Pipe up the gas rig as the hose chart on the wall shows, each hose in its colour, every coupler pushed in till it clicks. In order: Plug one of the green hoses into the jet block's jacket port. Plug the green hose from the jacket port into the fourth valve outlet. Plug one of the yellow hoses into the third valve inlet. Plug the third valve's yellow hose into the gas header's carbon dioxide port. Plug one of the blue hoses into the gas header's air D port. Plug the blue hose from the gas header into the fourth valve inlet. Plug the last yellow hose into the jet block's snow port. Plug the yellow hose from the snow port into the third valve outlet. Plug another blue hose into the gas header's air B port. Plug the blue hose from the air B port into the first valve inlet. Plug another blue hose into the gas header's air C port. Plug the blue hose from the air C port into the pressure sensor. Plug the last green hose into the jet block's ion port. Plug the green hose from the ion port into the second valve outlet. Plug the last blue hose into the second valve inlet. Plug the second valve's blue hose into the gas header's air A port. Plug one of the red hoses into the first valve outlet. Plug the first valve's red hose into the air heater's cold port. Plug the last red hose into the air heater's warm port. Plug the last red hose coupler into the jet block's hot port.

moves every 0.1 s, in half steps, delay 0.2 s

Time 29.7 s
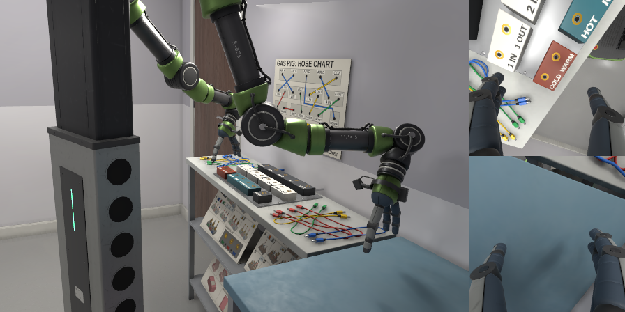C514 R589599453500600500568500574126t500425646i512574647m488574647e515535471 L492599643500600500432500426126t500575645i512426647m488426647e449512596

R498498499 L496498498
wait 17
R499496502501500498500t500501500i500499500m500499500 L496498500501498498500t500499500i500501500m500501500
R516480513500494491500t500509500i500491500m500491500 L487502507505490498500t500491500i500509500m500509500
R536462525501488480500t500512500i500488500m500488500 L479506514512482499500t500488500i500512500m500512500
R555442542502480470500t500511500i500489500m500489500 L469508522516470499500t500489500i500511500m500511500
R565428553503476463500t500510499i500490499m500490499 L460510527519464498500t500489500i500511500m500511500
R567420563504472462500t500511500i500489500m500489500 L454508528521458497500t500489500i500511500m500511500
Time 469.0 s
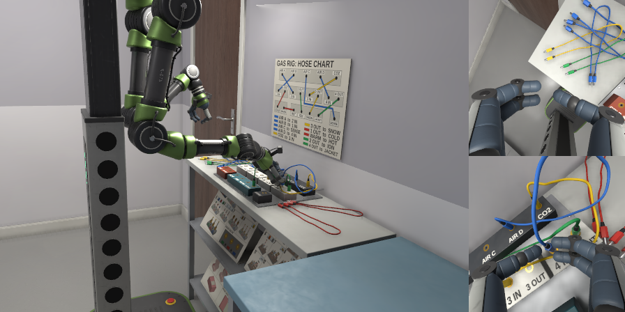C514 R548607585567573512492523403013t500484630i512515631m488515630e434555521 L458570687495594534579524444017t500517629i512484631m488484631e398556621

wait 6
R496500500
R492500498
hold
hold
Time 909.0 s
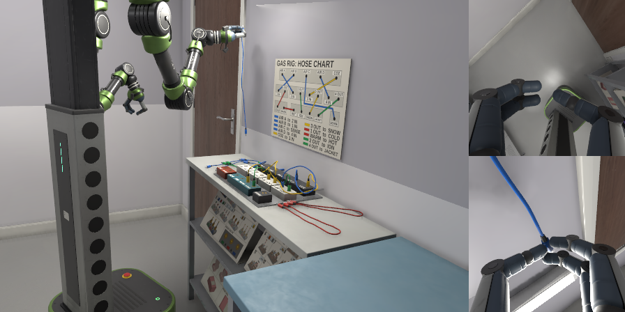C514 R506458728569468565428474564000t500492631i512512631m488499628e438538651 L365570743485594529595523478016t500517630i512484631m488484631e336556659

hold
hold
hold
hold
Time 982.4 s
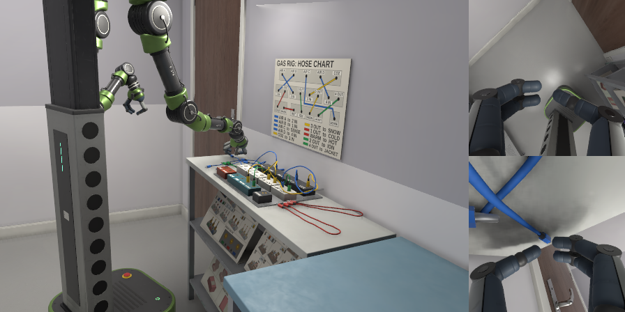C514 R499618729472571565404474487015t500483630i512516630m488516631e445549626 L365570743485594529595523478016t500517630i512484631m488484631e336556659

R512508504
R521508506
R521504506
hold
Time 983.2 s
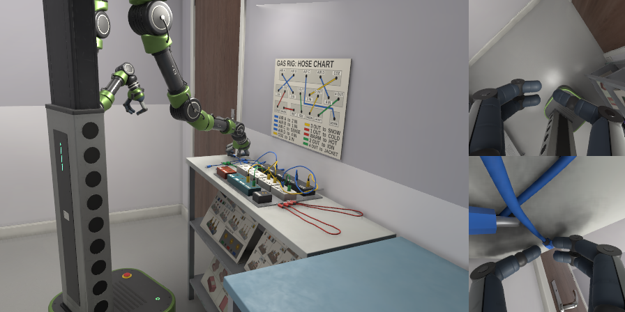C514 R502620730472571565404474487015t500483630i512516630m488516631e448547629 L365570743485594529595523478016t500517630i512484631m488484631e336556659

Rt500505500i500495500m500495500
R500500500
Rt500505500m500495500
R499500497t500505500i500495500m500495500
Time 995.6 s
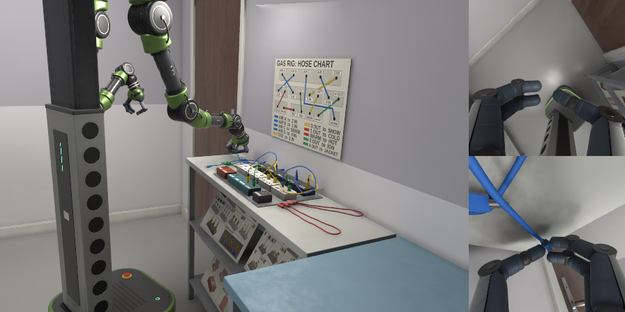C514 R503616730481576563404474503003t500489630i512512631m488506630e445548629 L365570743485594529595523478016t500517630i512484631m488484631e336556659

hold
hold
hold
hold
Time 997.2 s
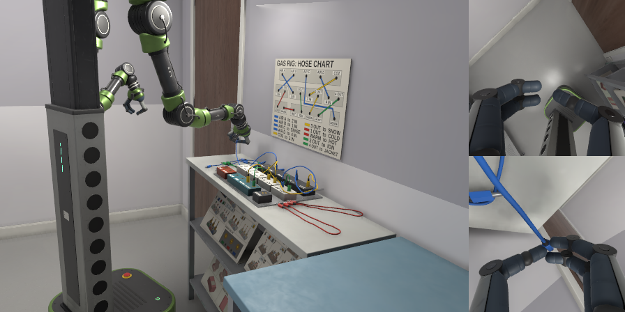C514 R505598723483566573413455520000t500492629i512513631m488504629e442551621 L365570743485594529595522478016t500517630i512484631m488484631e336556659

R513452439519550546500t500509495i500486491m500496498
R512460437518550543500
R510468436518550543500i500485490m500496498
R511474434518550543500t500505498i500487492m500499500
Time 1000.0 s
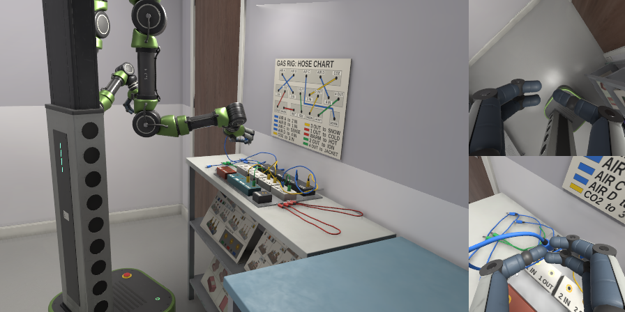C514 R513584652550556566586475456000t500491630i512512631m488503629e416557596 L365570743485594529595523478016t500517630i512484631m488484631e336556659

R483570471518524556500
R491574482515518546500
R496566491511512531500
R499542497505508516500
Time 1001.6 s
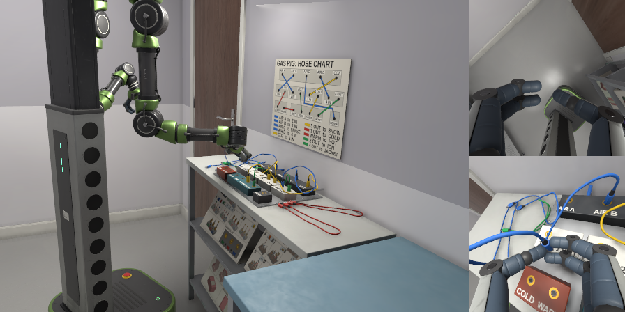C514 R509601645535567566575523437000t500491630i512512631m488503629e417557597 L365570743485594529595523478016t500517630i512484631m488484631e336556659

hold
hold
hold
hold
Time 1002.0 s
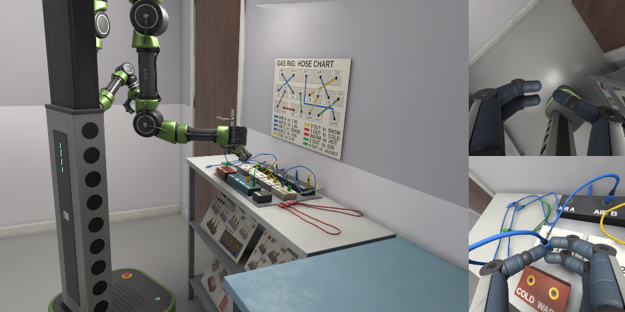C514 R509601645535567566575523437000t500491630i512512631m488503629e417557597 L365570743485594529595523478016t500517630i512484631m488484631e336556659

hold
hold
hold
hold
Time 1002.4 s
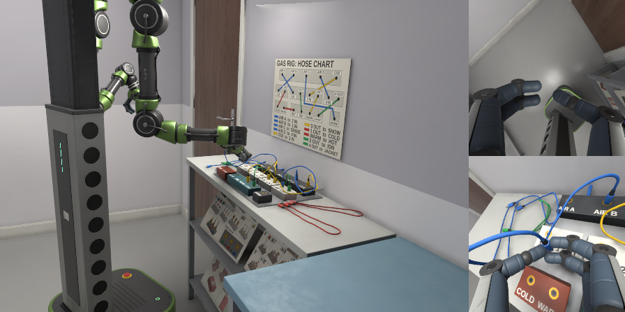C514 R509601645535567566575523437000t500491630i512512631m488503629e417557597 L365570743485594529595523478016t500517630i512484631m488484631e336556659

hold
hold
hold
hold
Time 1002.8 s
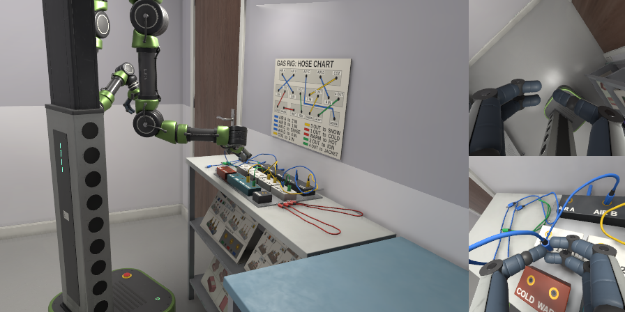C514 R509601645535567566575523437000t500491630i512512631m488503629e417557597 L365570743485594529595523478016t500517630i512484631m488484631e336556659

hold
hold
hold
hold
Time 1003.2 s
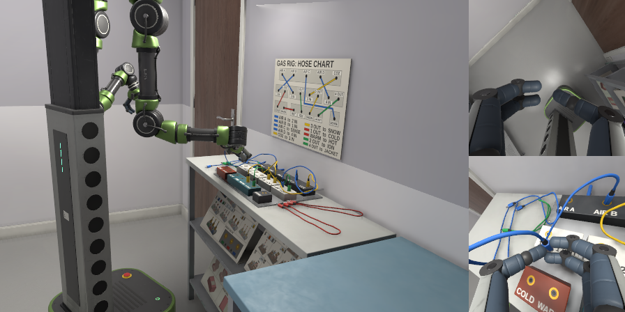C514 R509601645535567566575523437000t500491630i512512631m488503629e417557597 L365570743485594529595523478016t500517630i512484631m488484631e336556659

hold
hold
hold
hold
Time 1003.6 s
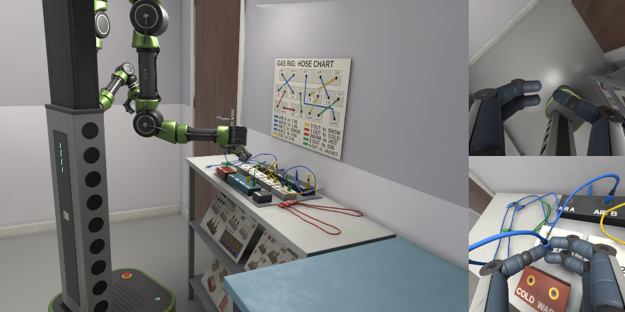C514 R509601645535567566575523437000t500491630i512512631m488503629e417557597 L365570743485594529595523478016t500517630i512484631m488484631e336556659

hold
hold
hold
hold
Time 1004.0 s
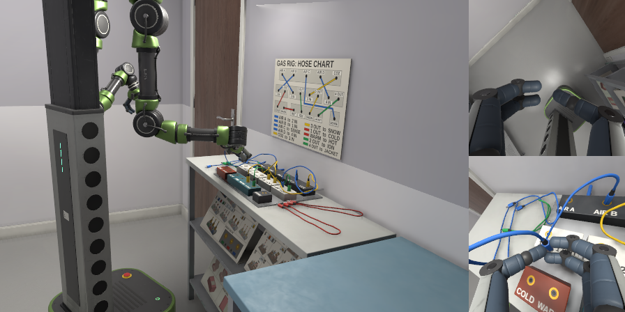C514 R509601645535567566575523437000t500491630i512512631m488503629e417557597 L365570743485594529595523478016t500517630i512484631m488484631e336556659

hold
hold
hold
hold
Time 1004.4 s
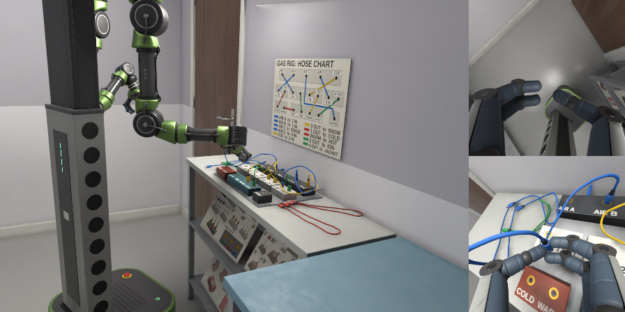C514 R509601645535567566575523437000t500491630i512512631m488503629e417557597 L365570743485594529595523478016t500517630i512484631m488484631e336556659

hold
R499506511
R497512523500504500500
R495516540500510500500t500503499m500501500
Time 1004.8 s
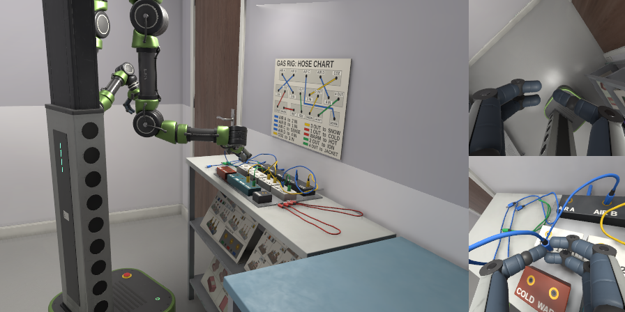C514 R509601645535567566575523437000t500491630i512512631m488503629e417557597 L365570743485594529595523478016t500517630i512484631m488484631e336556659

R493516553500518500500
R491508563501524498500i500491494
R491502565503530499500t500504498i500490494
R493494566503532499500t500505497i500489493m500499499
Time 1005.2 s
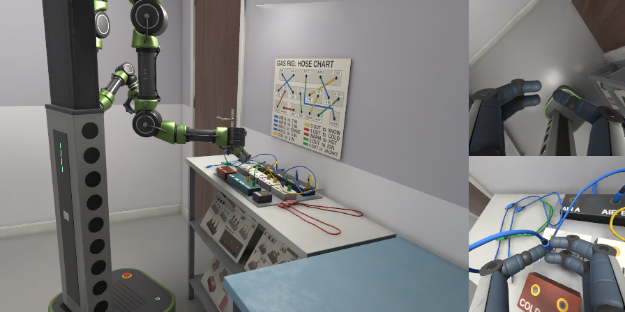C514 R509604650538567564572523434000t500491630i512512631m488503629e416557596 L365570743484594529595523478016t500517630i512484631m488484631e336556659

R499488567503534499500t500506497m500498499
R505486565501536498500t500507496i500488492m500497498
R510484564503538499500i500487492
R515482564503538499500t500510493i500489495m500497499
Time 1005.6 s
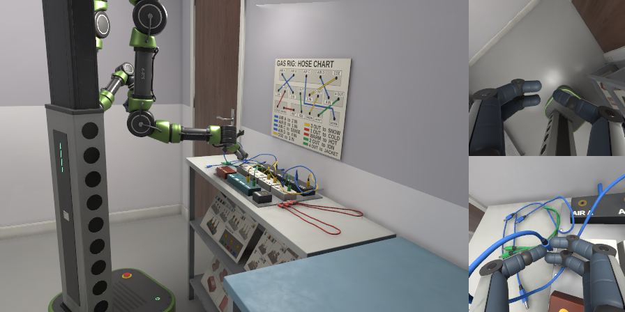C514 R509604661548567557560523423000t500491630i512512631m488503628e410557594 L365570743485594529595523478016t500517630i512484631m488484631e336556659

R517480563503536499500
R520476562503536499500m500498499
R524476559501538498500
R526478551501546498500
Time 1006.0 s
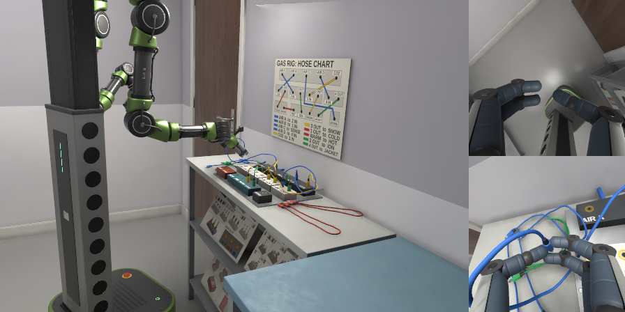C514 R511602672559566546542523412000t500493628i512513632m488501628e410557591 L365570743485594529595523478016t500517630i512484631m488484631e336556659

R530480538503552499500
R527486509504554497500
R524492479504550497500
R516498455504540497500t500507496i500489495m500499500
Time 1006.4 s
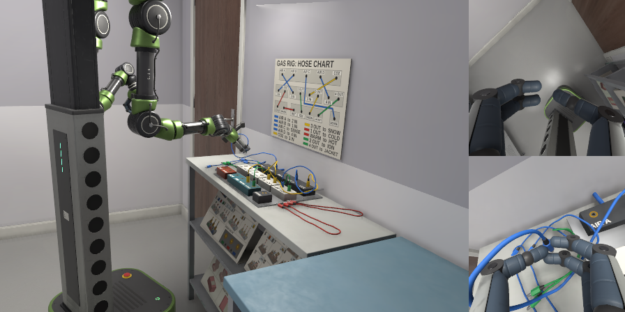C514 R517598680570566527515523404000t500493628i512513632m488501627e416557592 L365570743485594529595523478016t500517630i512484631m488484631e336556659

R512504441503532499500t500506496i500490495
R508508437503526499500t500503498i500492496m500502501
R506510436501522498500
R503512441500516500500
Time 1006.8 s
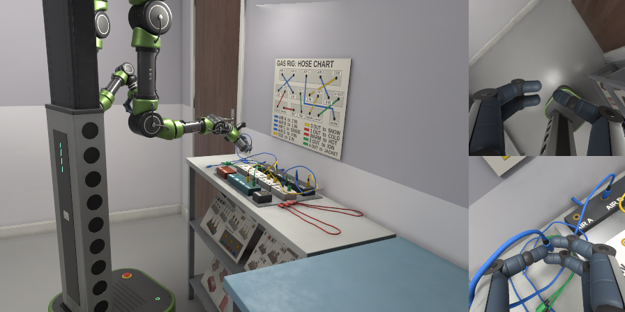C514 R520598675574566513495524403000t500493628i512513632m488502628e415557591 L365570743485594529595523478016t500517630i512484631m488484631e336556659

R502508452500512500500t500504498
R501506467500508500500
hold
hold
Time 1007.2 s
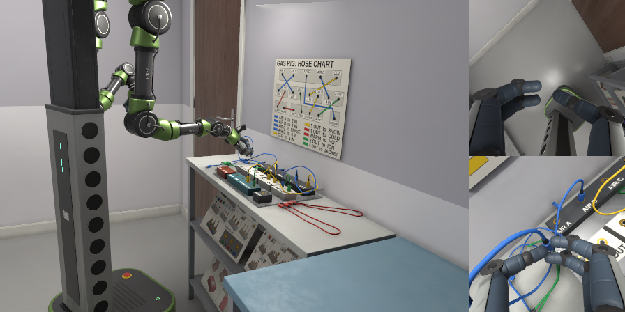C514 R521600665575565505485525404000t500493628i512513632m488503628e412557589 L365570743485594529595523478016t500517630i512484631m488484631e336556659

hold
hold
hold
R507508468496498495500
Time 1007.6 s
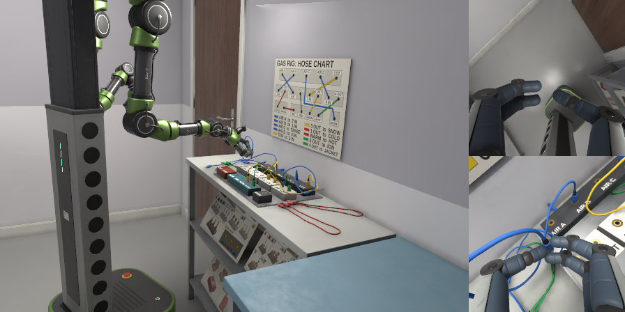C514 R521600663576565504484525404000t500493629i512513632m488503628e411556588 L365570743485594529595523478016t500517630i512484631m488484631e336556659

R513514444494494490500
R514514442494494490500
hold
R503502486
hold
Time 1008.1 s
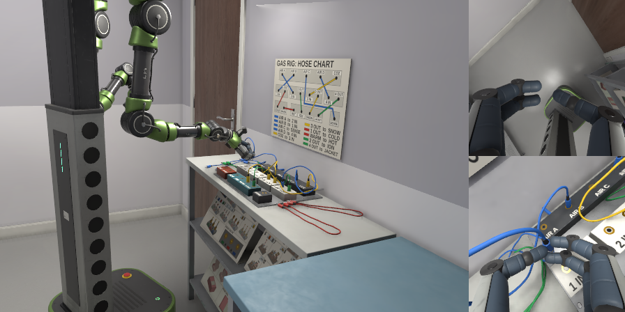C514 R523602657578563504487523404000t500493629i512513632m488503628e408556588 L365570743485594529595523478016t500517630i512484631m488484631e336556659

R499500497
hold
hold
hold
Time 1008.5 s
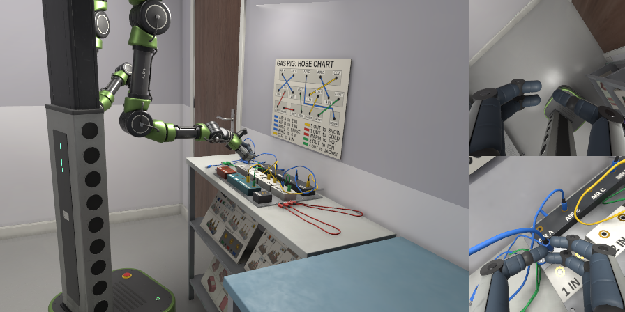C514 R523603655579562504488522403000t500493629i512513632m488503628e408556588 L365570743485594529595523478016t500517630i512484631m488484631e336556659

hold
R483500498
R468502497498500499500
R455506495
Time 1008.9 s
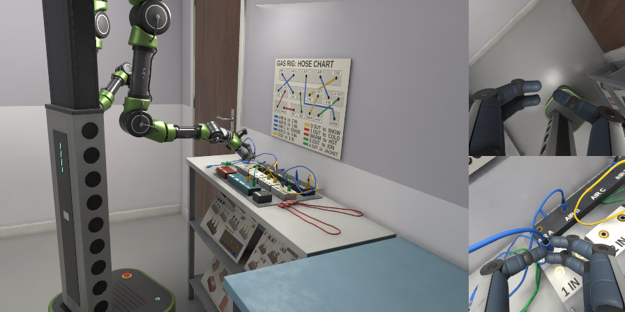C514 R523603655579562504487522403000t500493629i512513632m488503628e408556588 L365570743485594529595523478016t500517630i512484631m488484631e336556659

R454510494496500500500
R462516499
R473518500496500500500
R487518500
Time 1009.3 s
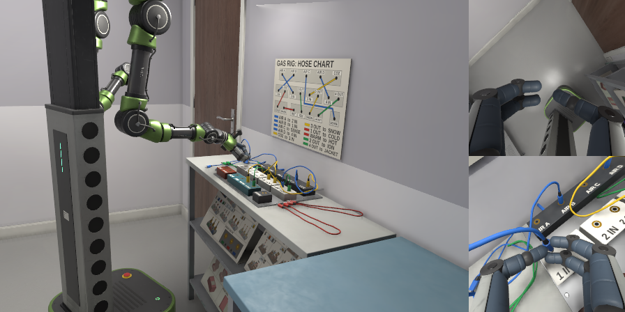C514 R517604655579562503487521403000t500493629i512513632m488503628e405555584 L365570743485594529595523478016t500517630i512484631m488484631e336556659

R496514500
R500512500
R502510501
R500508500498500504500
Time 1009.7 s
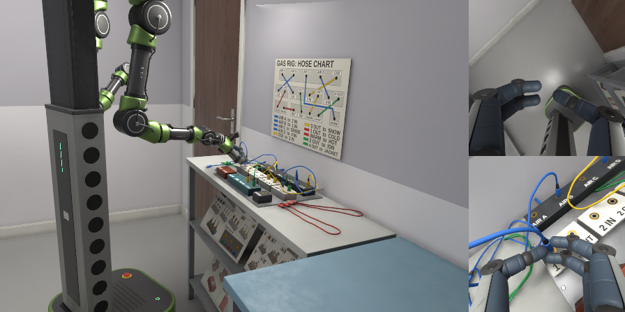C514 R514607655579562502487519403000t500493629i512513632m488503628e404555583 L365570743485594529595523478016t500517630i512484631m488484631e336556659

R496508498498500508500
R495506497496500512500
R493506496495500513500
R495504497496500512500
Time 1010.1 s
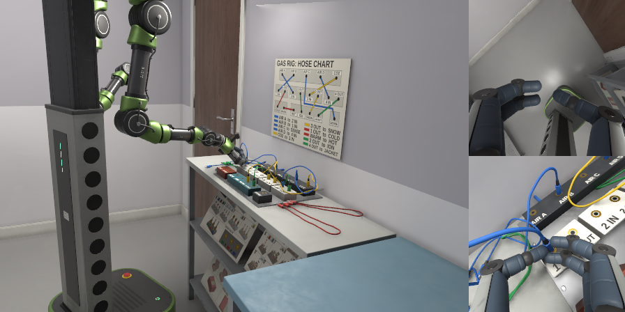C514 R514608655577564501487518403000t500493629i512513632m488503628e405555583 L365570743485594529595523478016t500517630i512484631m488484631e336556659

Rm500499500
Rt500506497i500492496
Rt500507495i500491495m500498499
Rt500508495i500490495m500498499
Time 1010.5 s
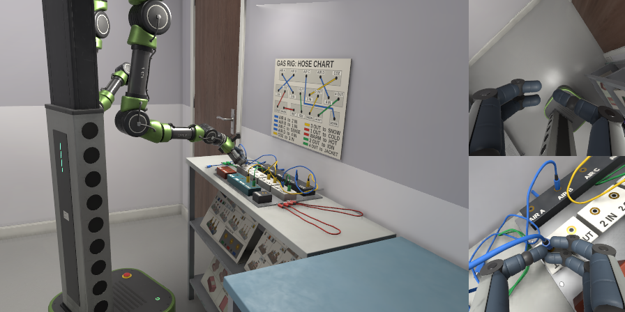C514 R514609655573568500486516402000t500492629i512513632m488503628e405555584 L365570743485594529595522478016t500517630i512484631m488484631e336556659

Rt500509494i500489494m500497498
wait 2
R497502496495500511500
R497502496492500521500
R497500496490500529500
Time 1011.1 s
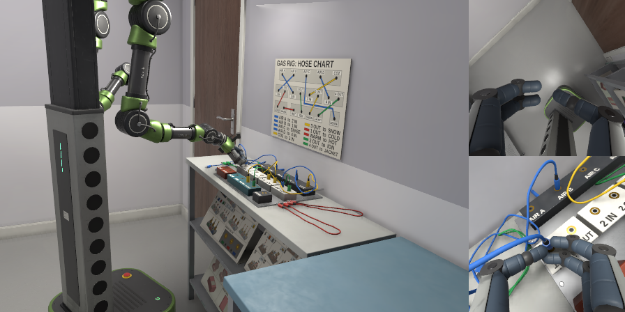C514 R514609655573568500486516402000t500492629i512513632m488502628e405555584 L365570743485594529595522478016t500517630i512484631m488484631e336556659

R499500497489500530500
R499500497488500532500
R497500496486500531500
R498502495491500522500
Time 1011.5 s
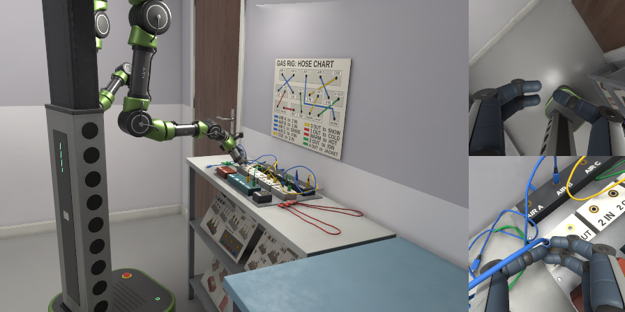C514 R513609655564577497485509402000t500492629i512513632m488501628e408556587 L365570743485594529595522478016t500517630i512484631m488484631e336556659

R499504493
R496506494
hold
R496506498
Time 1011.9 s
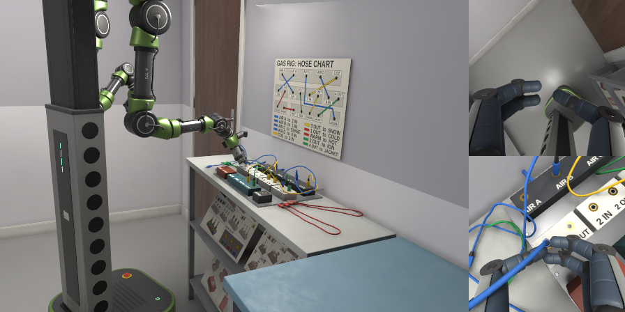C514 R513609655553584493484501401000t500492629i512513632m488501628e412557590 L365570743485594529595522478016t500517630i512484631m488484631e336556659

hold
R501504498
R503504495
hold
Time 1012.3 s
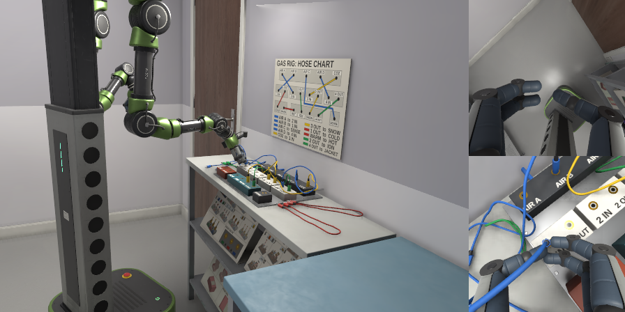C514 R513609655553585492484501401000t500492629i512512632m488501628e412557590 L365570743485594529595522478016t500517630i512484631m488484631e336556659

hold
R500504496
hold
hold
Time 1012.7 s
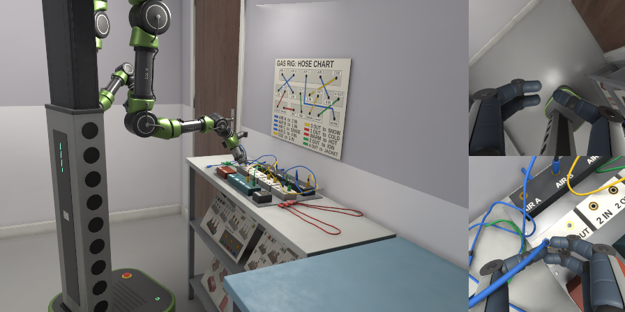C514 R513609655553585492484501401000t500492629i512512632m488501627e412557590 L365570743485594529595522478016t500517630i512484631m488484631e336556659

R501506494t500515489i500484491m500494496
R501508494t500520483i500479487m500489493
Rm500489493
R501508494t500520483
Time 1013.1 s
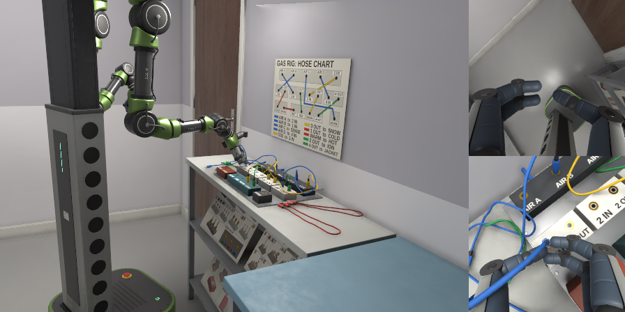C514 R513610655553585493484501401000t500492628i512513632m488500627e412557590 L365570743485594529595522478016t500517630i512484631m488484631e336556659

hold
hold
hold
R500506496
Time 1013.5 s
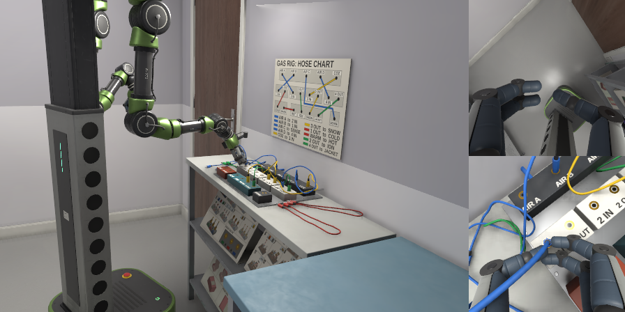C514 R513610655553585493484501401000t500493628i512513632m488498627e412557590 L365570743485594529595522478016t500517630i512484631m488484631e336556659

R502508496
R502510496
hold
R500508496
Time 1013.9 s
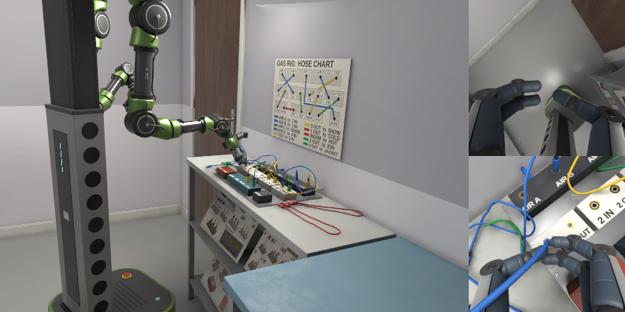C514 R513610655553585492484501401000t500493628i512513632m488498627e412557590 L365570743485594529595522478016t500517630i512484631m488484631e336556659

hold
hold
R502508496
R502510496
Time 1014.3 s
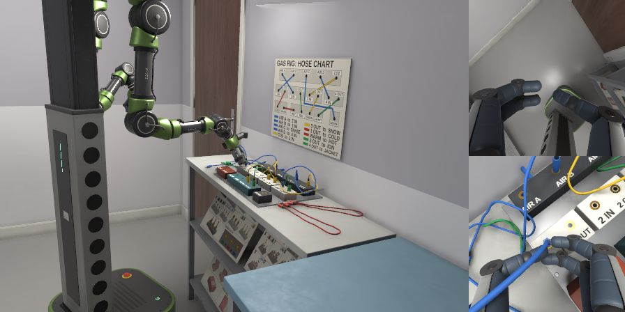C514 R513611655553584492484501401000t500493627i512513632m488498627e412557590 L365570743485594529595522478016t500517630i512484631m488484631e336556659

hold
hold
R499512497
R497512496
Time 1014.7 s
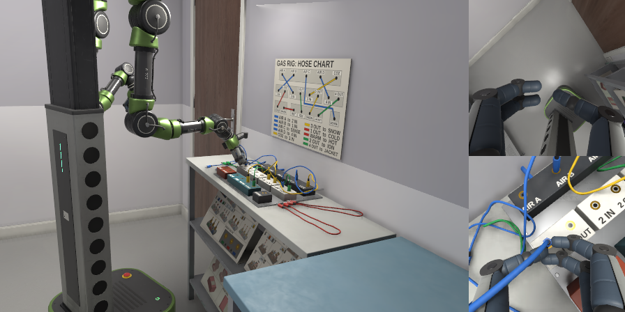C514 R513611655553584492484501401000t500493627i512514632m488498626e412557590 L365570743485594529595522478016t500517630i512484631m488484631e336556659

hold
hold
hold
R501512498
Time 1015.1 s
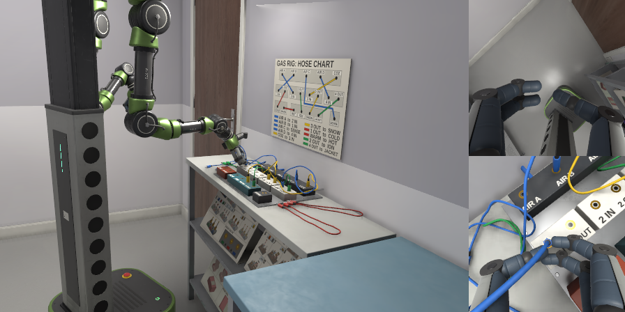C514 R513611655553584492484501401000t500493627i512514632m488498626e412557590 L365570743485594529595522478016t500517630i512484631m488484631e336556659

R502512501
hold
hold
Rt500519485i500477486
hold
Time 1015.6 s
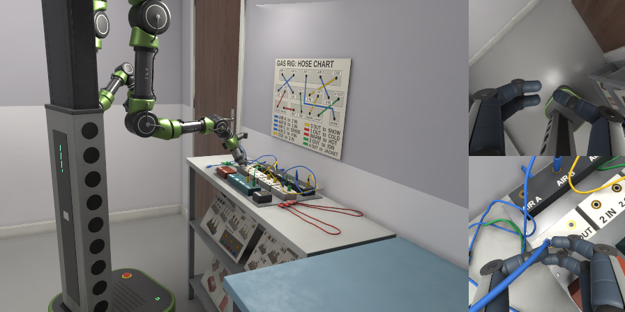C514 R513611655553584492484501401000t500494627i512514632m488498626e412557590 L365570743485594529595522478016t500517630i512484631m488484631e336556659

hold
R504510497
R505510496
R506510496
hold
R504510497
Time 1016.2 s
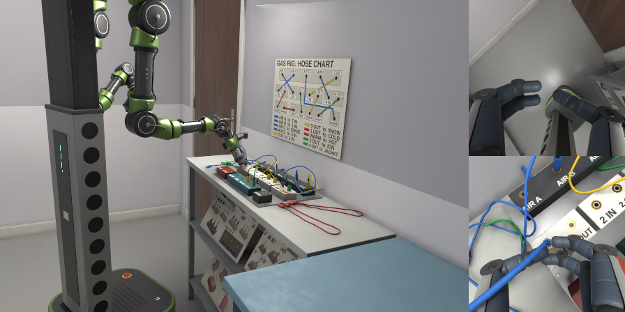C514 R513611655553584492484501401000t500494627i512514632m488498626e413557591 L365570743485594529595522478016t500517630i512484631m488484631e336556659

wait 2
R501510494
hold
R500510491
hold
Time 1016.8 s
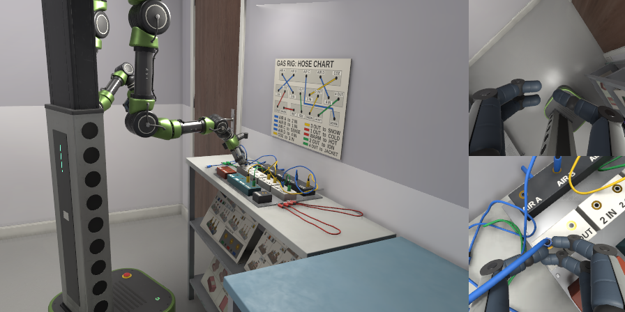C514 R513611655553584492484501401000t500494627i512514632m488498626e412557591 L365570743485594529595522478016t500517630i512484631m488484631e336556659

hold
R501510494
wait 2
R500510496
R497510496t500518486i500476485
hold
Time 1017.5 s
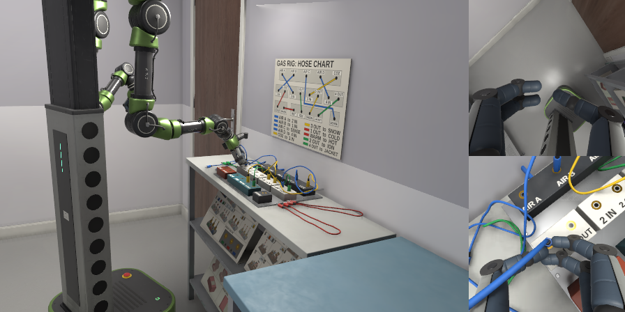C514 R513611655553584493484501401000t500494627i512514632m488498626e412557590 L365570743485594529595522478016t500517630i512484631m488484631e336556659

hold
hold
R498512495
R495512493
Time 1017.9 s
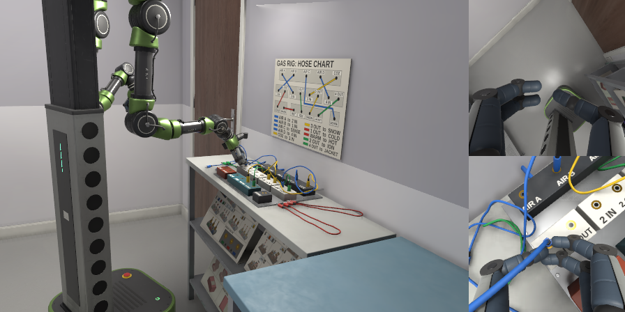C514 R513611655553584493484501401000t500494627i512514632m488498626e412557590 L365570743485594529595522478016t500517630i512484631m488484631e336556659

hold
hold
R496512494
hold
